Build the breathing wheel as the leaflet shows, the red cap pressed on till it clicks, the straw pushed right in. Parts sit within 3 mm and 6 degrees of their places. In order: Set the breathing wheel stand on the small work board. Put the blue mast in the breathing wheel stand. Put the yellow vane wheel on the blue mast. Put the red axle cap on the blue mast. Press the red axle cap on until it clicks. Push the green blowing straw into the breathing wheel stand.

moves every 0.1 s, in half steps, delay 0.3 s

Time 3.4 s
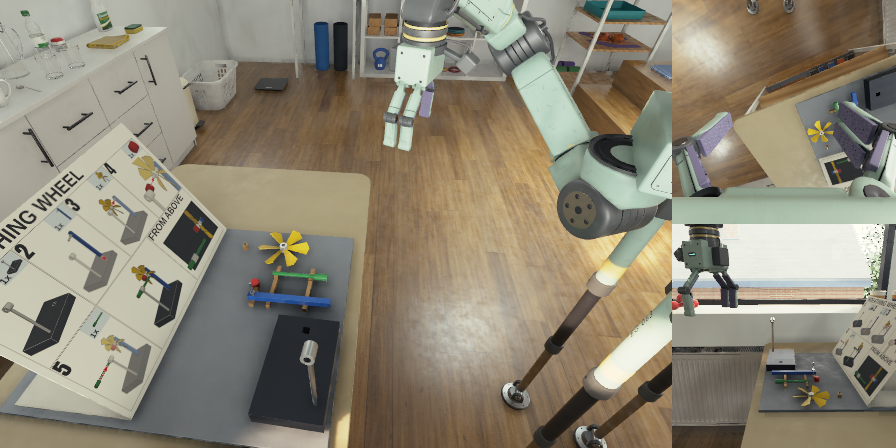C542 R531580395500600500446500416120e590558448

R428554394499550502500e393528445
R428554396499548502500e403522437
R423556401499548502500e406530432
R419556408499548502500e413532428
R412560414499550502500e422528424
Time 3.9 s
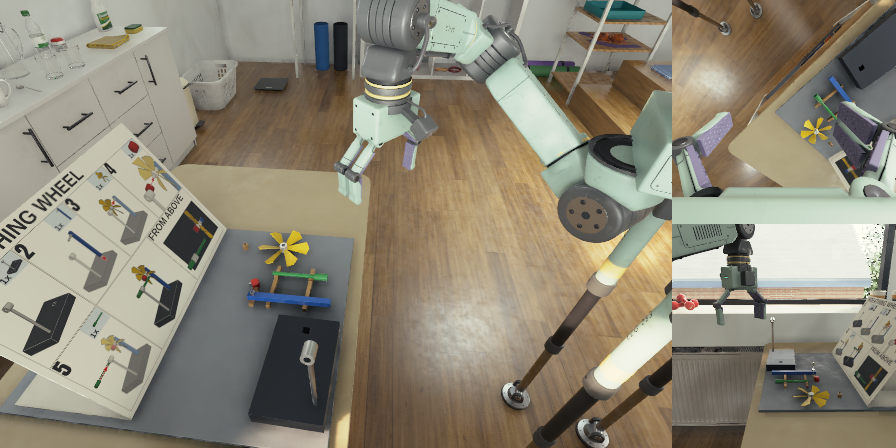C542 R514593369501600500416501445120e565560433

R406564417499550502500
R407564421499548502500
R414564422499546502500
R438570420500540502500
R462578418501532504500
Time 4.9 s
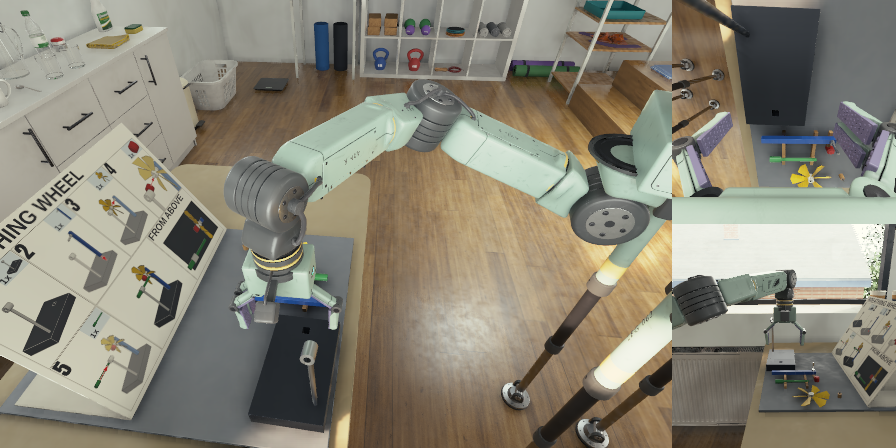C542 R481628327500600501401500514120e536576397

hold
hold
hold
R500508500498502500500
R500520498
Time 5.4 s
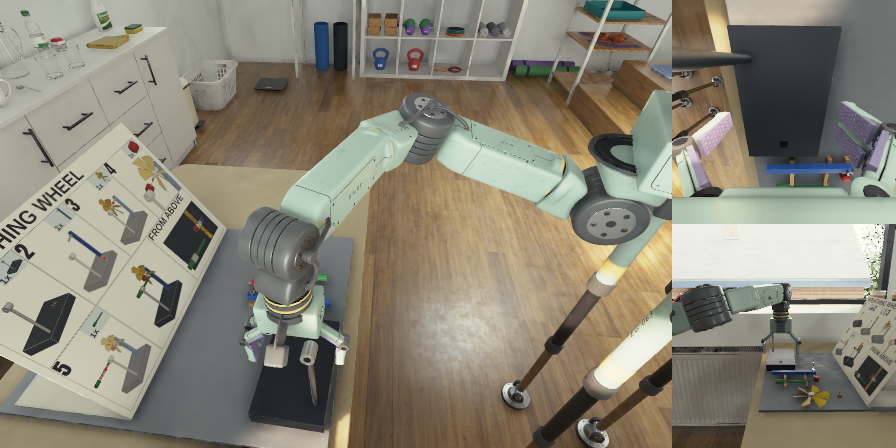C542 R483635323500600500401500515120e535578396

R500534498
R501540498
R502534500
R500520502
R500508502
R500502500
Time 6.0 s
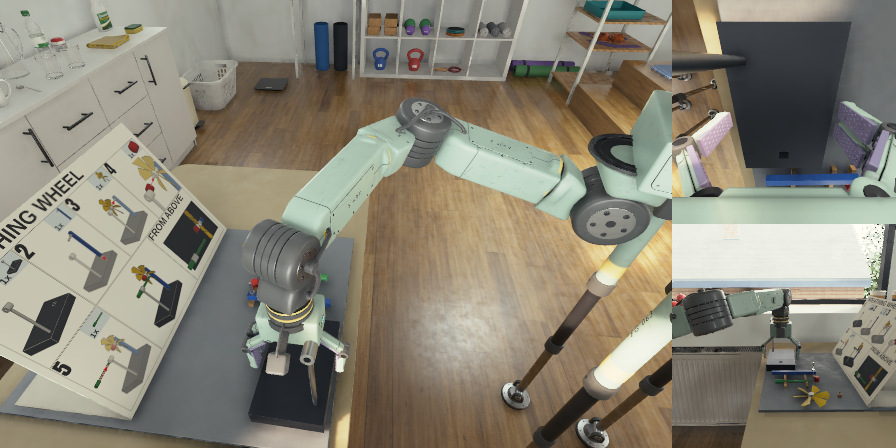C542 R483642322500600500401500516120e534581397

hold
R500500500500500500460
R500500500500500500460
R500500500500500500460
R500500500500500500460
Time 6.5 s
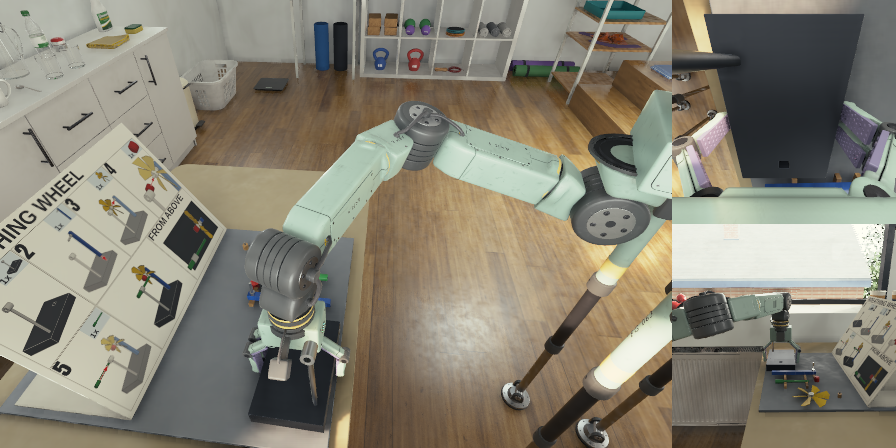C542 R483644322500600500401500516119e534582397

R500500500500500500490
R500500500500500500490
R500500500500500500490
hold
hold
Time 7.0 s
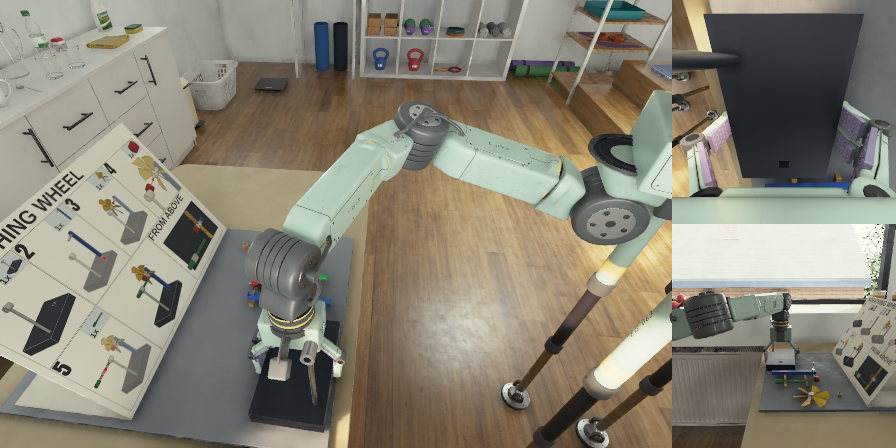C542 R483644322500600500401500516110e534582397

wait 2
R500496500
R500490500
R500480500
R500470500
R496460499500494500500
R489452496500486500500
R477452491499474502500
R467458489497462503500
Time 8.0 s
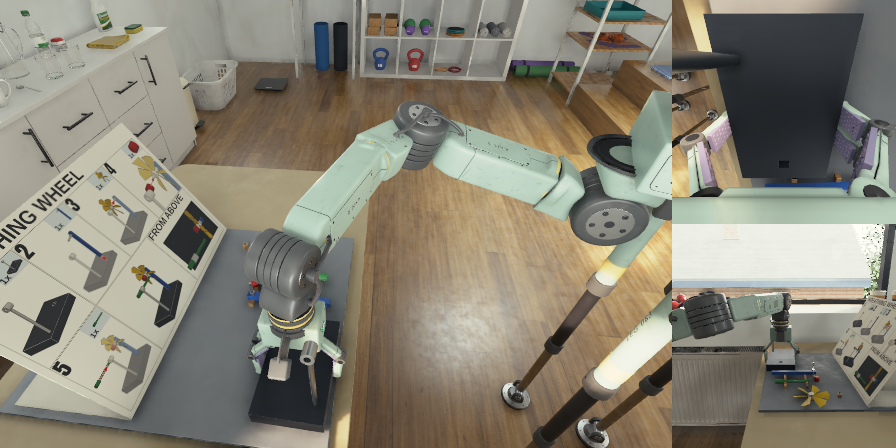C542 R483644323500600500401500515110e534581397

R463470490498452500500
R463450492497444503500
R472448494497426503500
R478454495497414503500
R492474500498406500500
